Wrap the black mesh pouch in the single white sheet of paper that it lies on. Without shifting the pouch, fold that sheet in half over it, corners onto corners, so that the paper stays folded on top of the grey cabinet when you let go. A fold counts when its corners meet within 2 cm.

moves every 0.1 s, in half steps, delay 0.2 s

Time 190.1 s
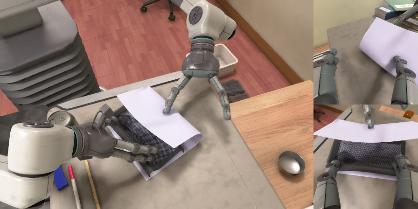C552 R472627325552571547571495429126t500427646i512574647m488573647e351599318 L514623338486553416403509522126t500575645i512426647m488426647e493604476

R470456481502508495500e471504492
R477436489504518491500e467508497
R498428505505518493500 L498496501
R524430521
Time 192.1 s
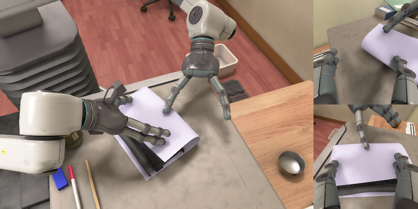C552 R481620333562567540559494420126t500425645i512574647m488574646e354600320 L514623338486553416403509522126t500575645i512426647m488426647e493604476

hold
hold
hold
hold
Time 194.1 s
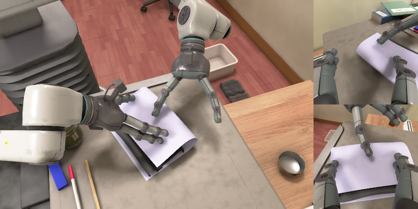C552 R482622335565567536553494415126t500425645i512574647m488574646e351602321 L507619334486553416403509522126t500575645i512426647m488426647e494603473

R499496503 L493510495
R506496508e513504509 L505506506
R517498516 L514502515
R526498525 L528500524
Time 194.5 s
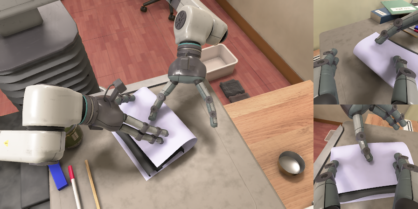C552 R482622335565567536553494415126t500425645i512574647m488574646e352602321 L505622332486553416403509522126t500575645i512426647m488426647e494605472

R534498527 L534500527
R537498528 L537500528e495498512
R534500527 L535500529e494500510
R532500527 L532502527
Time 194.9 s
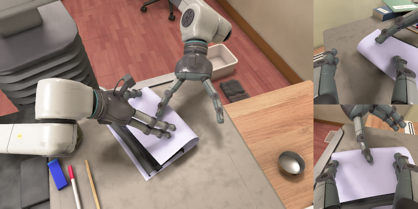C552 R486622339565567536553494415126t500425645i512574647m488574646e357602323 L509623336486553416403509522126t500575645i512426647m488426647e494603475

R527500522 L528504524
R520500517 L520502517
R510502511 L510502511
R503502505 L503502505
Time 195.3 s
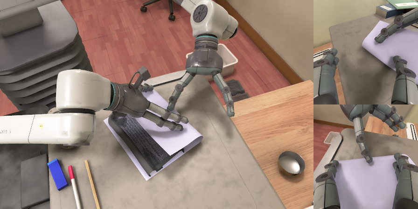C552 R494623344565567536553494415126t500425645i512574647m488574646e363601326 L517624342486553416403509522126t500575645i512426647m488426647e492603478

R499498503
L498496501
hold
hold
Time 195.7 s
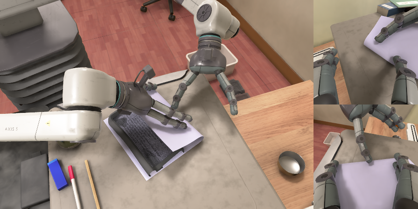C552 R496623346565567536553494415126t500425645i512574647m488574646e365600327 L519625343486553416403509522126t500575645i512426647m488426647e492603479

hold
hold
hold
L492478497
L485460492
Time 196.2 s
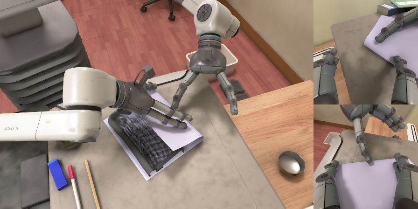C552 R496623346565567536553494415126t500425645i512574647m488574646e365600327 L519625343486553416403509522126t500575645i512426647m488426647e492603479

L476452483
L466458477
R496488497500498500500 L463468476
R494476492500494500500 L467482479
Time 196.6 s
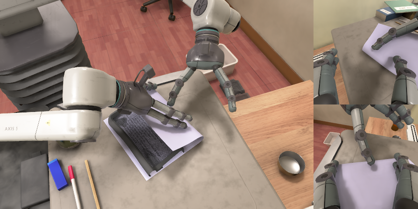C552 R496623346565567536553494415126t500425645i512574647m488574646e365600327 L517619341486553416403509522126t500575645i512426647m488426647e494601478

R482446478500490500500 L479490486
R467420463500488500500 L488494495
R453406452500486500500e487472466
R444412448500486500500
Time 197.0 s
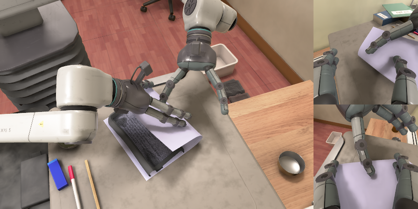C552 R494616343563567539557494418126t500425645i512574647m488574646e365598325 L511615337486553417403509522126t500575645i512426647m488426647e497600476

R433424444
R423436441 L499496503
R417468443 L503492505
R423496445 L509486509
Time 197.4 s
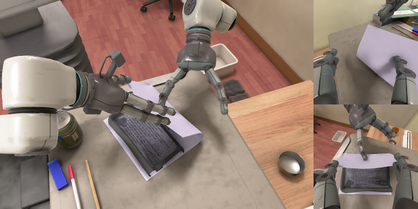C552 R482600332560567543563494422126t500425645i512574647m488574647e360593317 L511615337486553416403509522126t500575645i512426647m488426647e497600476

R440532457502498499500 L517482516
R460558474 L524482521
R485574492e481532521 L534484527e497498508
R505578506e499530525 L538490530
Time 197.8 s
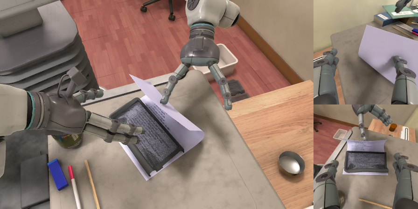C552 R468602322560567544563494423126t500425645i512574647m488574646e347594313 L513612339486553417403509522126t500575645i512426647m488426647e497599477

R520574517e514526527 L538496530
R523562519 L533502526
R516532514 L519502515
R505510506 L504500507
